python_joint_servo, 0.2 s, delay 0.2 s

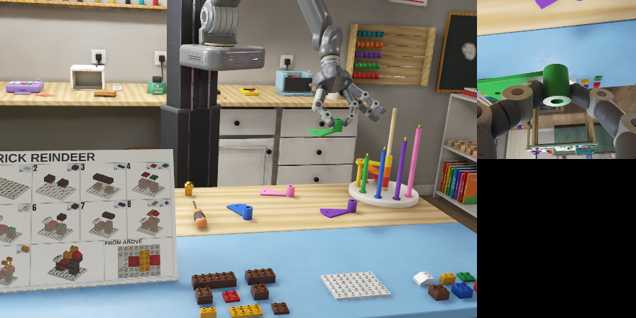R joints 15 39 27 120 90 -42 -125, 645 -18 1002, 47 -30 -83, 62 78 7, 20, tips 0 -23 175, 30 126 156, 0 21 177, -30 126 155. Torso joints 891. Base. Camera 1512 -1260 1311, -69 66 -29, 68 73 5
arm.servo_j([0.264, 0.675, 0.473, 2.087, 1.579, -0.728, -2.178])
arm.gripper.move(0.020)
arm.move_thumb(0.000, -0.023, 0.175)
arm.move_index(0.030, 0.126, 0.156)
arm.move_middle(0.000, 0.021, 0.177)
arm.move_ring(-0.030, 0.126, 0.155)
torso.move(0.891)
base.move(0.000, 0.000, 0.000)

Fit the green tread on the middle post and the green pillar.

arm.servo_j([0.064, 0.706, 0.524, 1.879, 2.011, -0.979, -2.218])
arm.gripper.move(0.006)
arm.move_thumb(0.000, -0.006, 0.168)
arm.move_index(0.030, 0.126, 0.155)
arm.move_middle(0.000, -0.007, 0.165)
